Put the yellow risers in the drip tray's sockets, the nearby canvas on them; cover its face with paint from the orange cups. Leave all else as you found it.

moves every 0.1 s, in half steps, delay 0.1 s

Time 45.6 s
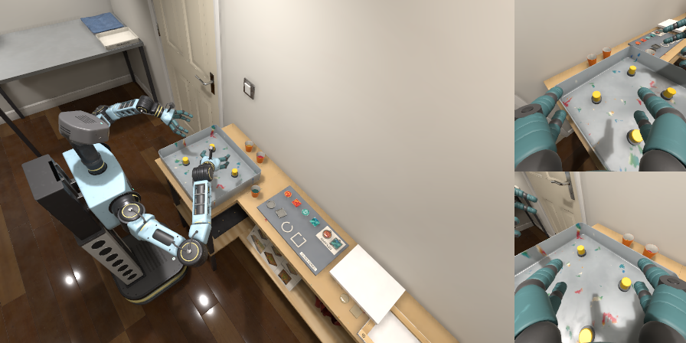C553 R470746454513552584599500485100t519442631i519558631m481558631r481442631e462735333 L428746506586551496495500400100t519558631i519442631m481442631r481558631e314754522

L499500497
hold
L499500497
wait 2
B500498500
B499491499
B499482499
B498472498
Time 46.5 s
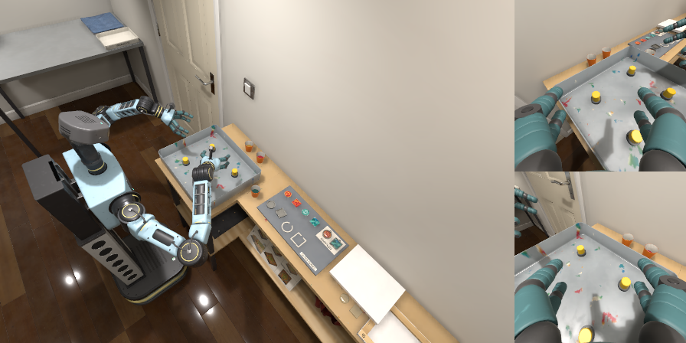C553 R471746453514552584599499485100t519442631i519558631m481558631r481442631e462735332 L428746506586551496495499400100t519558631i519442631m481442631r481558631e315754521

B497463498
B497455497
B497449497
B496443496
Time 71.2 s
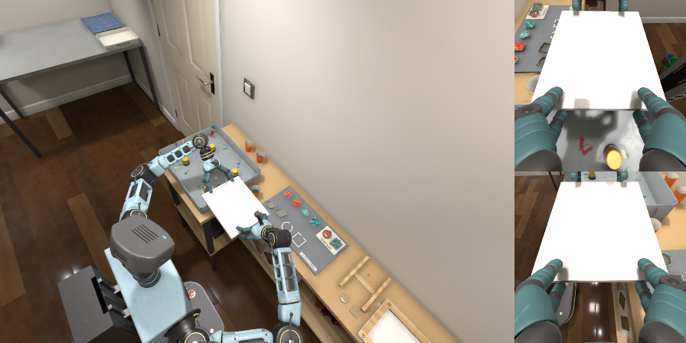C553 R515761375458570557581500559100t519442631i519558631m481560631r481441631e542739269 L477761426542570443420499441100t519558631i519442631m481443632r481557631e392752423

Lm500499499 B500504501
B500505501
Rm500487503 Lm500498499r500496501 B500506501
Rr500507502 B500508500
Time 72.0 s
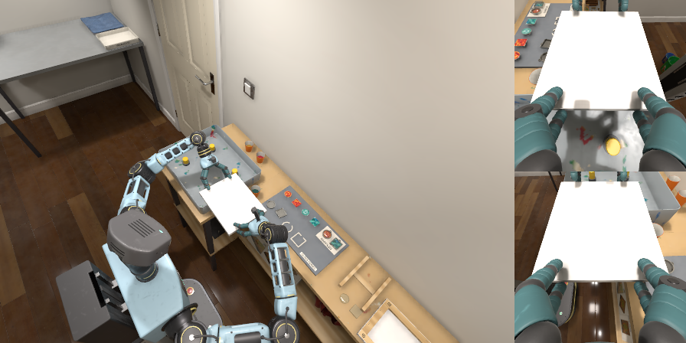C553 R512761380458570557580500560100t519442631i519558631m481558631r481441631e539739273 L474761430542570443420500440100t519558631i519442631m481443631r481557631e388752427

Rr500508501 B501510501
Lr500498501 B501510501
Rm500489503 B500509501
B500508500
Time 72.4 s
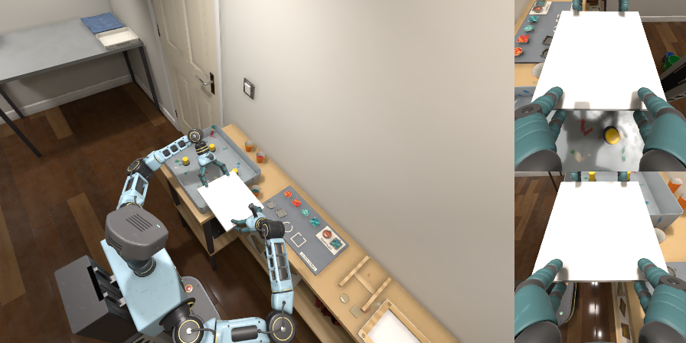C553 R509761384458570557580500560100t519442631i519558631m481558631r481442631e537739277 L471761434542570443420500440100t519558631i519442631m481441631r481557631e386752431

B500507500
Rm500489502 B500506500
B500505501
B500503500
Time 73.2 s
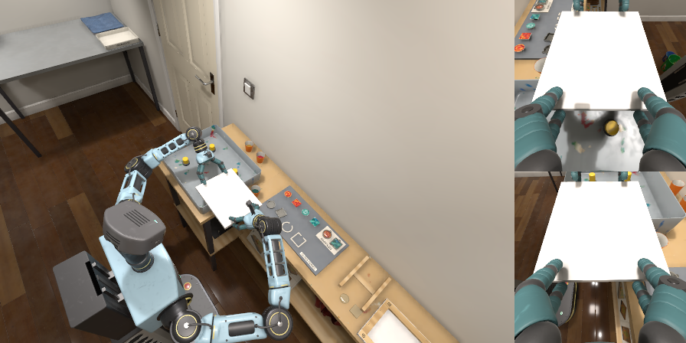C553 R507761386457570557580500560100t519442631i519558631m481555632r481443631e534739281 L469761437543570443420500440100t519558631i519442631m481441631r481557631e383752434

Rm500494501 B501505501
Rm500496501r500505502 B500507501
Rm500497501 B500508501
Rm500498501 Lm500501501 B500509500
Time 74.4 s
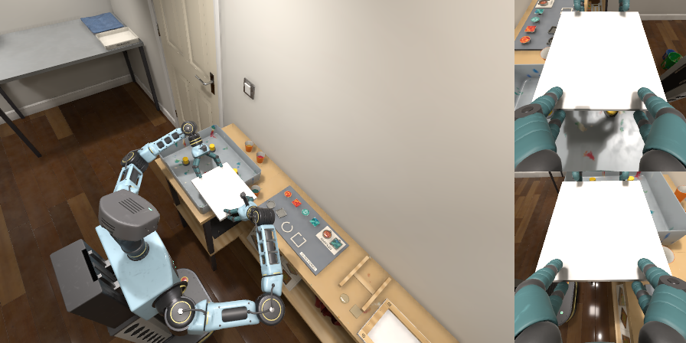C553 R500761396457571556579500561100t519442631i519558631m481554632r481444632e528739290 L462761446543570444421500439100t519558631i519442631m481441631r481558631e376751443

Rm500504500 B500506500
Rm500505499r500499500 Lm500504502 B500505500
Rm500505499
Rm500505499r500498500
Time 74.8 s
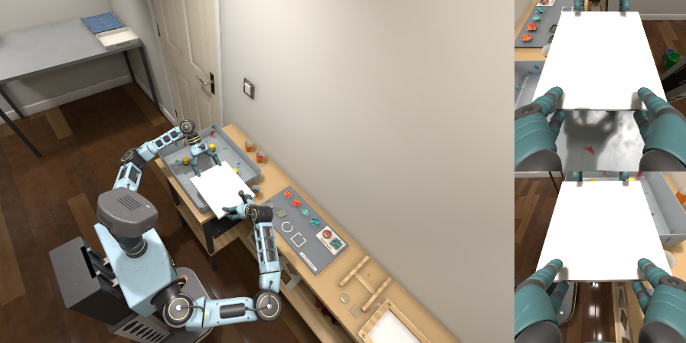C553 R498761398457571556579500561100t519442631i519558631m481556632r481444632e527739292 L460761448544570444421500439100t519558631i519442631m481441631r481558631e374751445

Rm500505499 Lm500505501 B500501500
Rr500498500 Lr500499501 B500502500
Rm500504499 B500503500
Lr500499501 B501505500
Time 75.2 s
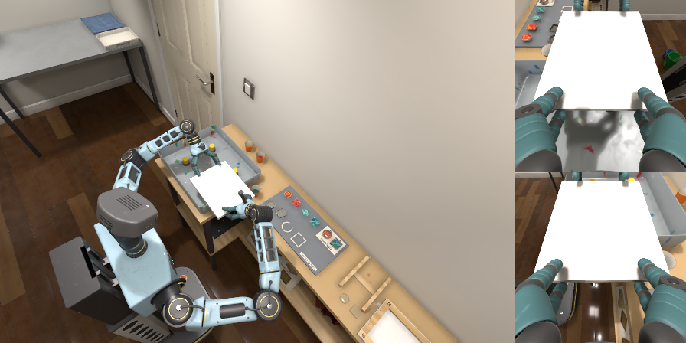C553 R498761398457570556579500561100t519442631i519558631m481558631r481443631e527739293 L460761448543570444421500439100t519558631i519442631m481442631r481558631e374751445

Rr500499500 B501506501
B500507501
Lr500497501 B500509501
Rm500501500 B500510500
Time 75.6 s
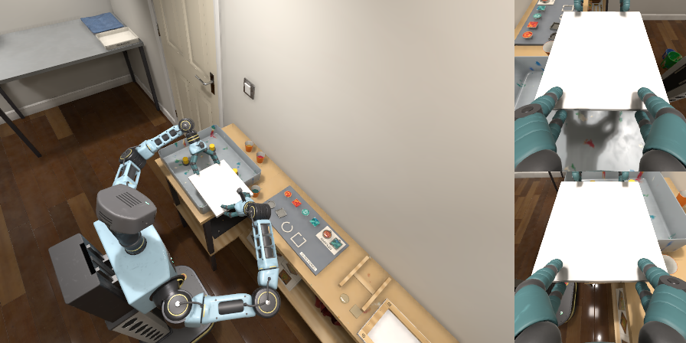C553 R497761401457571556579500561100t519442631i519558631m481560631r481441631e525739295 L459761451544570444421500439100t519558631i519442631m481443631r481560631e373752447

Rr500501500 B501511500
Rm500499500 Lm500502501r500496501 B501512501
B500513501
B500513501
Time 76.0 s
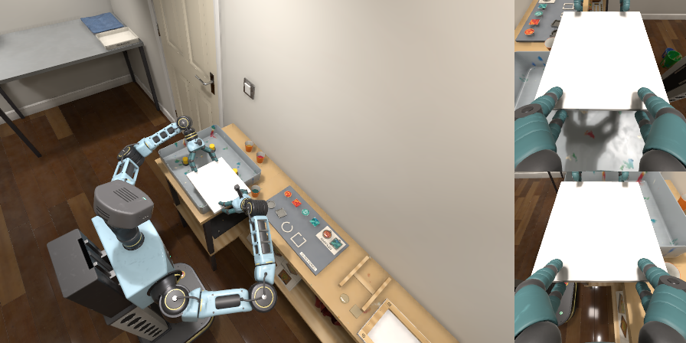C553 R494761405457570556579500561100t519442631i519558631m481560630r481441631e523739299 L455761455544570444421500439100t519558631i519442631m481443631r481559631e370752451

Rm500498501r500502500 Lr500496501 B501514501
Lr500496501 B501516501
Rm500497501r500502501 Lr500495501 B500516501
B500516501
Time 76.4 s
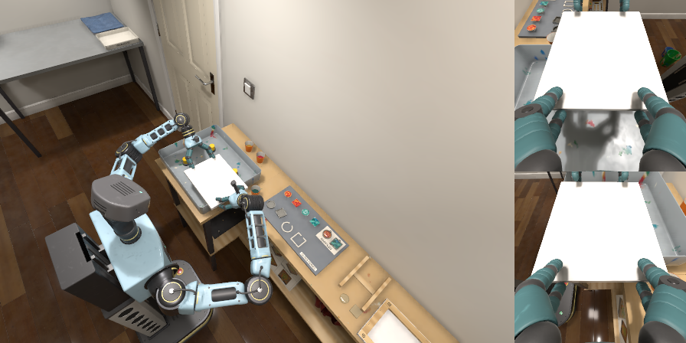C553 R490761411457570556579500561100t519442631i519558631m481561630r481441630e519739304 L451761460544570444421500438100t519558631i519442631m481442631r481559631e366752456

Rm500496501 B501517501
Rm500496502 B501518501
Rm500495502r500503501 B501517501
Lm500502500 B501517501
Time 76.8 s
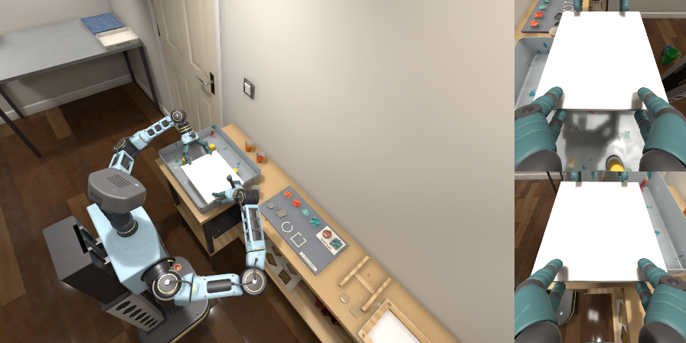C553 R486761416456570556579500561100t519442631i519558631m481560630r481441631e515739311 L447761466544570444421500438100t519558631i519442631m481442631r481559631e361752462

B501517501
Rm500494501r500504501 B500518502
Rm500494502 B500517502
Lr500495502 B501517501
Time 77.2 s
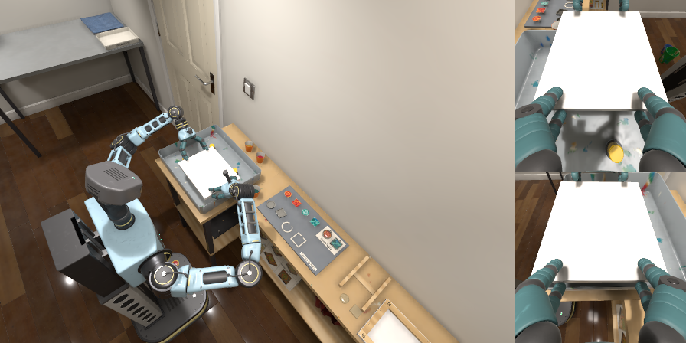C553 R481761423456570556579500562100t519442631i519558631m481560631r481441631e511739317 L442761472544570444421500438100t519558631i519442631m481442631r481559631e356752468

Rm500493502 Lr500494502 B501516501
Rr500505502 Lm500503501 B501515501
Rm500492502 B500515501
B500514501
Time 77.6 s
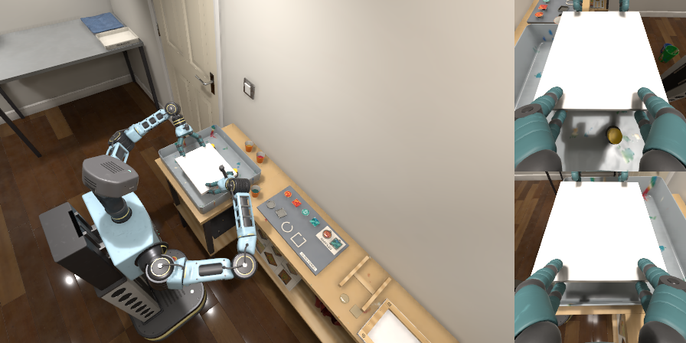C553 R476761430456570556578500562100t519442631i519558631m481560631r481441631e507739323 L437761479544570444422499438100t519558631i519442631m481442631r481559631e352752473

B501513501
Rm500491502 B501512501
Rr500506502 B500511500
Lr500493501 B500510500
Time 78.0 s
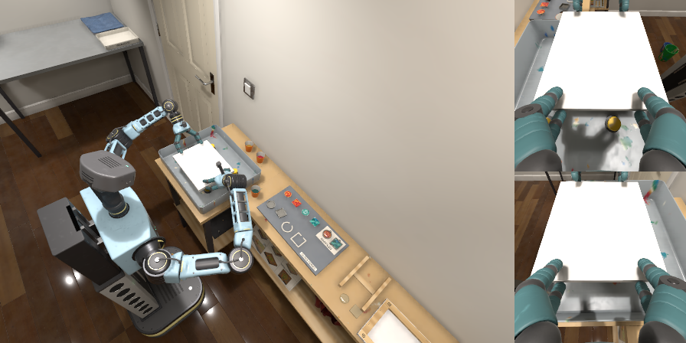C553 R473761434456570556578500562100t519442631i519558631m481560631r481440631e503739328 L433761483544570444422499438100t519558631i519442631m481442631r481559631e348752478

Rr500507501 Lm500502501 B501509501
Rm500491502 B501508501
Lr500493502 B500507500
Rm500490502r500508502 B500505500
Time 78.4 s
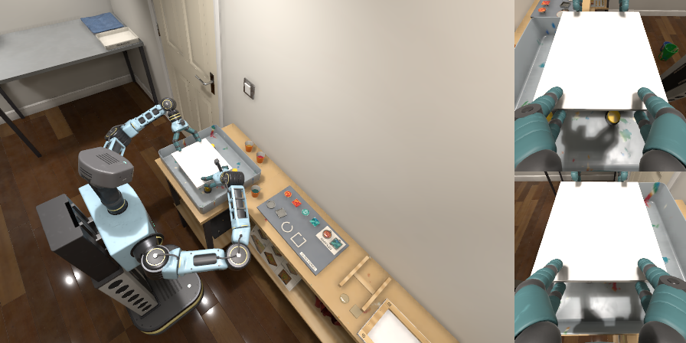C553 R470761437456570556578500562100t519442631i519558631m481560631r481441631e501739332 L431761487544570444422500438100t519558631i519442631m481441631r481558631e346752481

Rm500489502r500508502 B500503500
Lm500503501 B500502500
Lr500493502
Rm500488502r500509502
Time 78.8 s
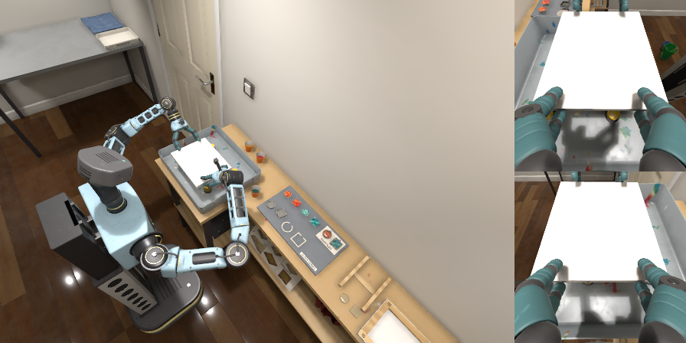C553 R469761438456570556578500562100t519442631i519558631m481559631r481441631e500739333 L430761487544570444422500438100t519558631i519442631m481442631r481558631e345752482

hold
hold
R500500514r500509502 L516502498m500504501
R511504527 L525504509
R524512540m500492502 L538512522
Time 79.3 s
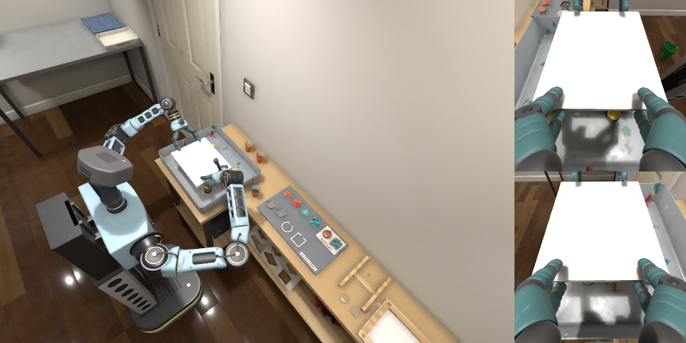C553 R470761439456570556578500562100t519442631i519558631m481556631r481442631e500739333 L430761488544570444422500438100t519558631i519442631m481441631r481558631e345752482

R535522549503498502500 L546522532
R533536548 L546538532498498499500
R527548542m500492502 L541550525m500505502
R515556529m500492502 L530556513m500506502
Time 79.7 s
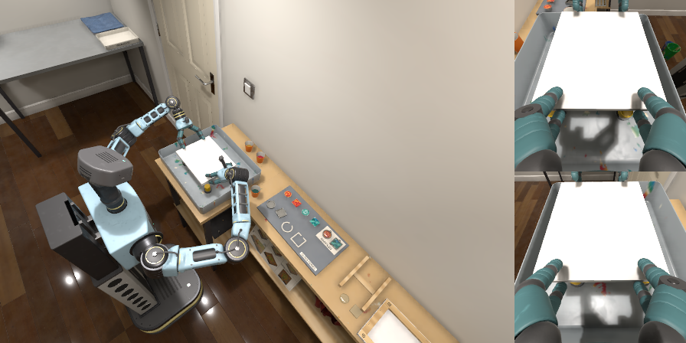C553 R475764445455570555578500563100t519442631i519558631m481557631r481442631e499741339 L436764494544570444422499437100t519558631i519442631m481441631r481557631e352753483

R505556518m500493502 L519558503
R498552511r500507502 L512552496r500495501
R495546508 L508546491
R493536507 L507536490m500506501
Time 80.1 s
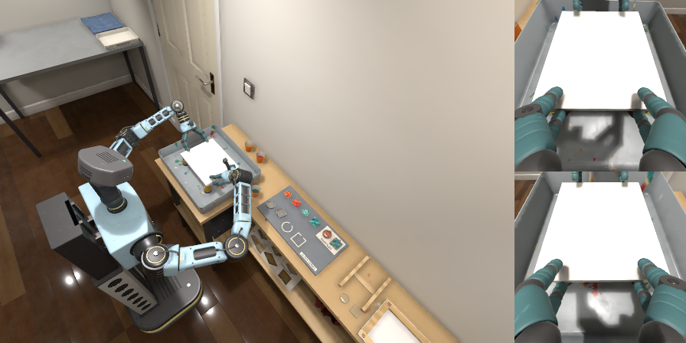C553 R478773448455570555578500563100t519442631i519558631m481557631r481443631e498745341 L439772497545570444422499437100t519558631i519442631m481441631r481557631e355755483

R492526504t500494500i500506500m500500502r500500502 L507526490t500506500i500494500m500500502r500501502
R493514500m500502502r500499502 L503516492m500499502r500503502
R495506497m500503502r500498502 L502508494m500498502r500504502
R498502496m500505501r500497501 L499502497m500497501r500505500
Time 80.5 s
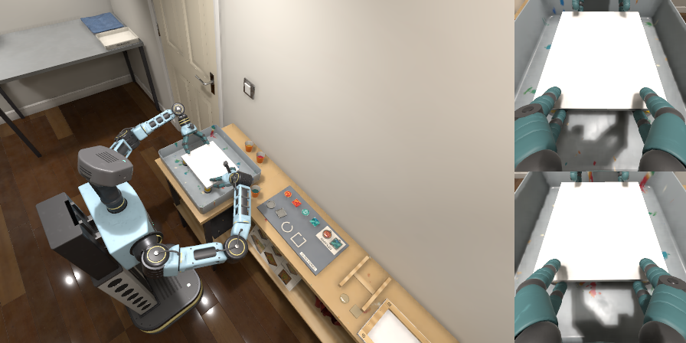C553 R479777448455570555578500563109t519437631i519562631m481556633r481442632e498747341 L439777497545570445423500437108t519562631i519438631m481441632r481558632e354757482

R502500494m500505500r500496500 L497500501m500497500r500504499
R508498488m500504499r500496499 L491498506m500497499r500503499
R512494482m500503498r500496499 L487492513r500503499
R514480478m500502498r500497498 L483480515r500501499
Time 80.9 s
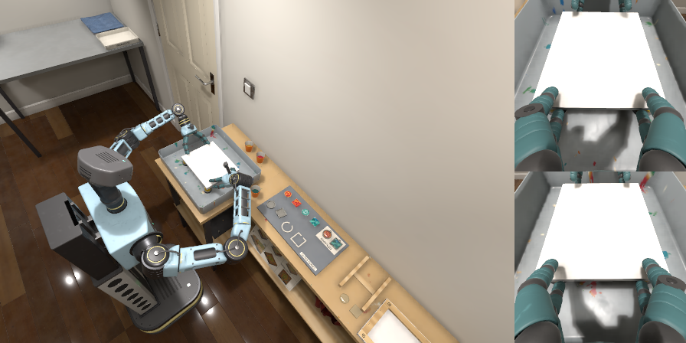C553 R479778448455570556578500563112t519436631i519564631m481562633r481439633e498747340 L438778497545570444422500437112t519564631i519436631m481438633r481562633e354757482

R514466478t500505500i500494500m500498498r500501498 L484466513t500495500i500505500m500502499r500498499
R511446483 L489446510r500497499
R506428487m500496499r500504499 L493426503501498498500t500495500i500505500m500503499r500497499
R506402487500506500500t500500499i500499500m500499500r500501500 L503402492499494497500i500503500m500503500r500496500
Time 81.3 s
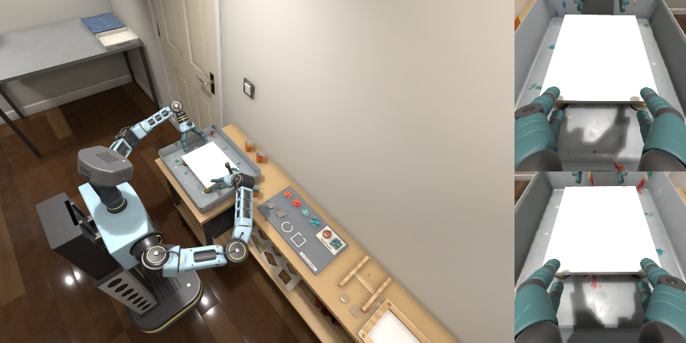C553 R481774445455569556578500563105t519440631i519560631m481562631r481438631e499746338 L436774500545569444422500437105t519560631i519439631m481438632r481562632e355755483

R510380478504512501500t500506501i500490502m500490502r500511502 L509382479499488497500t500498501i500504501m500503501r500496501
R522378459508528503500t500501500i500499500m500499500r500501500e511448450 L523378458497474493500t500491502i500514503m500512503r500487503
R532388440512542503500t500506502i500490502m500490502r500510502 L536388438495460489500t500498501i500504501m500503501r500497501
R542418425514554504500t500498499i500504499m500502499r500498499 L549418418493448486500t500494501i500510502m500510502r500490502
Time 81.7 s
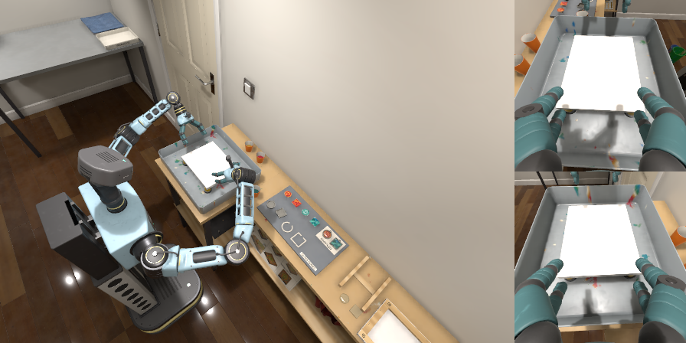C553 R483757442458568560581499558095t519444632i519554632m481556632r481444632e500739335 L437757498550569447427501432096t519556632i519444632m481442632r481557632e355750484

R546448415517560504500 L554446406492440483500t500505498i500493498m500496498r500505498
R548476412518564505500 L559472400490436482500
R548490412518566505500t500499500 L560488398490434482500
R548498412517564507500 L560496398489436481500
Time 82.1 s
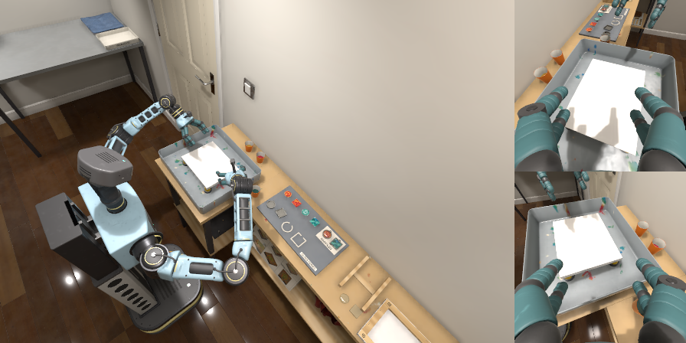C553 R491747430479562575595497530099t519442631i519557631m481557631r481443631e500735316 L446747486568563463451503413093t519556632i519446632m481445633r481555632e346750483

R545500417517560507500 L557500399490440482500
R537500429516552505500 L548500412490448482500
R529500445512542503500 L540498428494460484500
R517498463508526503500 L525496454496474488500
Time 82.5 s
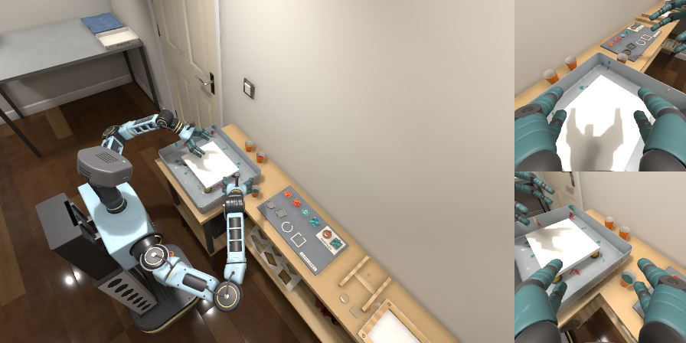C553 R499746417504554584600498496100t519442631i519558631m481557631r481442631e495735297 L456746472582556487483501401099t519558631i519442631m481442631r481558631e343750482

L512498474
R503498492502506501500
hold
R498500499
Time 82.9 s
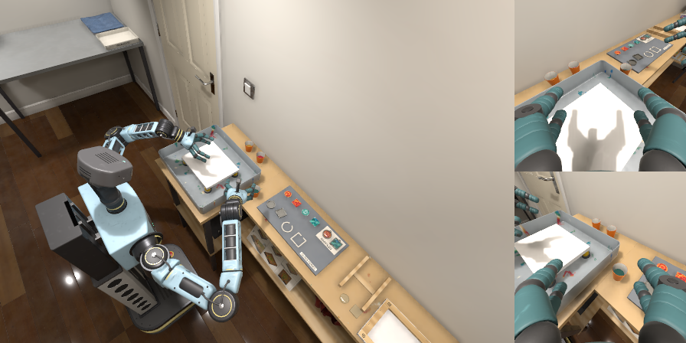C553 R501746413513551585599500485100t519442631i519558631m481557631r481442631e492735292 L459746466585552495494500400100t519558631i519442631m481442631r481558631e345752482

hold
hold
L498498499 B500501501
B498505509
B494512523
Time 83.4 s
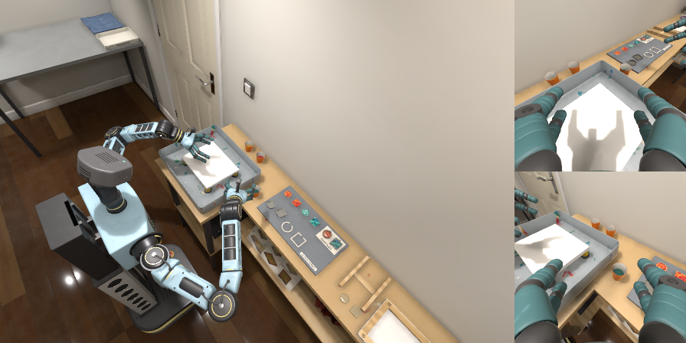C553 R501746413514551585599500484100t519442631i519558631m481557631r481442631e492735292 L459746466586552495494500400100t519558631i519442631m481442631r481558631e344752482

B489520540
B485526553
B482531563
B481534568
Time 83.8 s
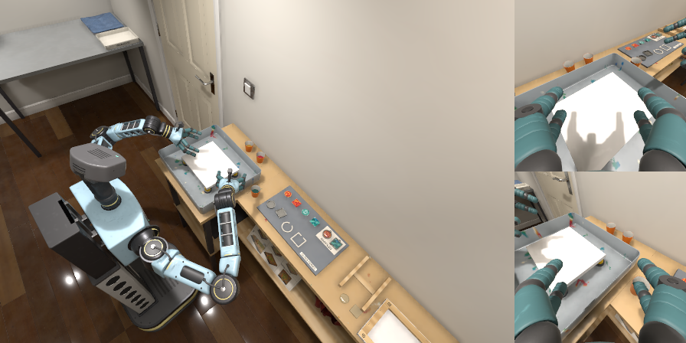C553 R487746429504551586600500495100t519442631i519558631m481557631r481442631e491735308 L439746477585552505505500400100t519558631i519442631m481442631r481558631e323751481

B481534568
B482532564
B484527555
B488521543
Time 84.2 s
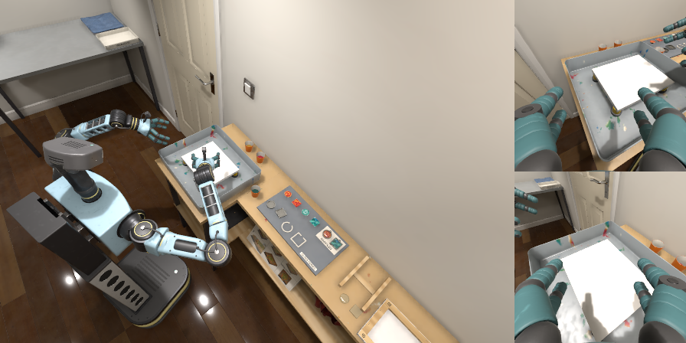C553 R459746452489551585599500513100t519442631i519558631m481557631r481442631e483735336 L403746491583551520523500403100t519558631i519442631m481442631r481558631e285752473

B492514528
B497506513
B500500511
B502498522
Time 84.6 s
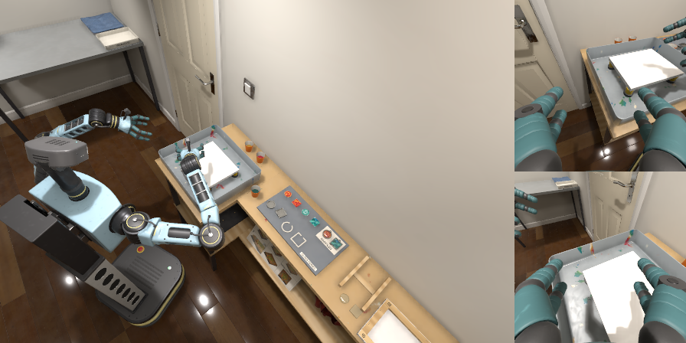C553 R438746464480551583597500524100t519442631i519558631m481557631r481442631e478735348 L379746496581551529534500406100t519558631i519442631m481442631r481558631e268752466

B504499539
B505499554
B505499564
B505498568
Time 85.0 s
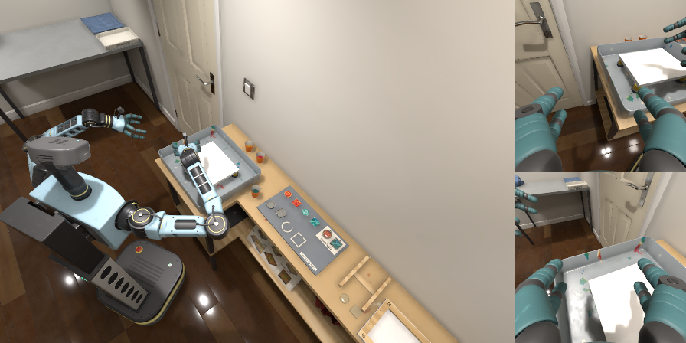C553 R430746473471551581594500534100t519442631i519558631m481557631r481442631e481735363 L367746499577552538544500410100t519558631i519442631m481442631r481558631e259752458

B506498567
B505498563
B504499554
B503499541
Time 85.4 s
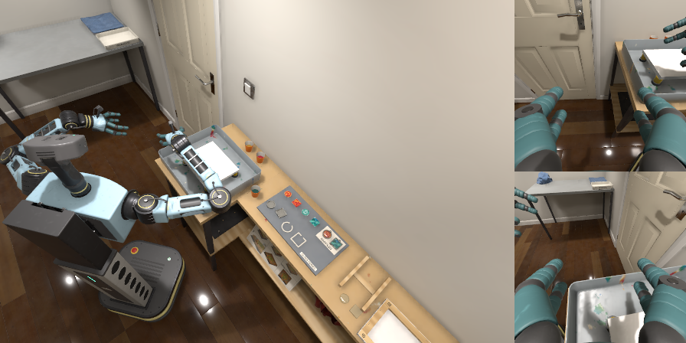C553 R409746489455551573585500552100t519442631i519558631m481557631r481442631e481735391 L342746502568552552561500421100t519558631i519442631m481442631r481558631e245752439

B502500525
hold
hold
hold
